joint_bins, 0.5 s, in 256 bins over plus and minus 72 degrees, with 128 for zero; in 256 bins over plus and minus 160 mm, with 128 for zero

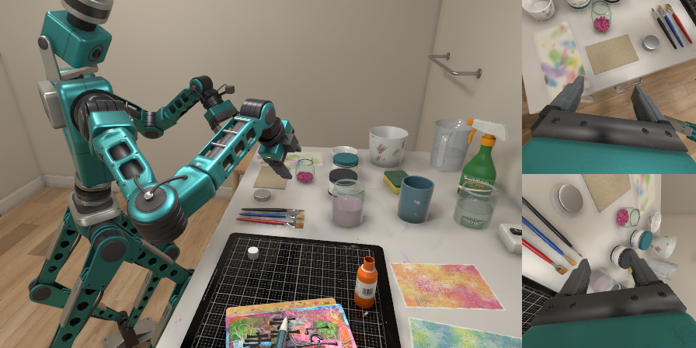R joints -9 72 25 119 -101 72 -96, 441 -392 148, 60 21 -78, 68 38 63, 70. L joints 49 9 -44 103 -129 86 -12, 467 -75 114, 26 -60 -76, -95 -30 -10, 86. Torso joints 87. Camera -79 -1042 532, 49 75 -45, 83 -56 -3

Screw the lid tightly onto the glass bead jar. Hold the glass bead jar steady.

140 146 102 128 127 114 119 190 130 122 126 120 123 124 131 233 128
